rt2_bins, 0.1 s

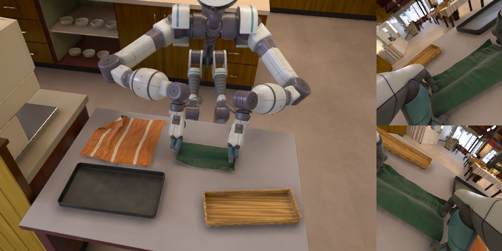R 821 -180 14, 0 1 -100, 98 -18 0, 40, tips 21 16 146, 22 100 148, 9 55 93. L 867 61 14, 0 -1 -100, -98 18 0, 40, tips 21 -16 146, 22 -100 148, 9 -54 93. Base. Camera 1760 -144 997, -74 0 -67, -1 100 2

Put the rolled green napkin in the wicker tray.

0 128 128 127 128 128 128 174 129 131 123 129 125 123 128 128 128 128 128 127 128 128 128 175 129 125 123 129 131 123 128 128 128 128 128 128
